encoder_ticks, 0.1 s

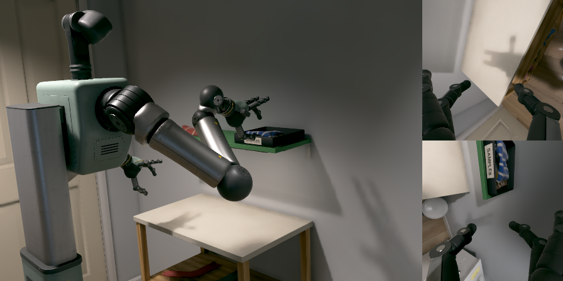R joints 33 42 -36 142 68 -105 -17, 556 -254 466, 85 0 -53, 53 2 85, 59, tips 0 -39 145, 23 103 129, 0 38 146, -23 102 129. L joints -20 13 12 144 -66 -72 87, 421 241 212, 66 0 -75, -72 -27 -64, 79, tips 0 49 145, 23 -102 129, 0 -48 147, -23 -103 129. Torso joints 846. Base. Camera -576 -1282 701, 66 73 -18, 74 -67 -6
2425,2524,1641,3662,2825,852,1851,59,0,-39,145,23,103,129,0,38,146,-23,102,129,1816,2199,2183,3686,1297,1233,3033,79,0,49,145,23,-102,129,0,-48,147,-23,-103,129,846,0,0,2048

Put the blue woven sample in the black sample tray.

done
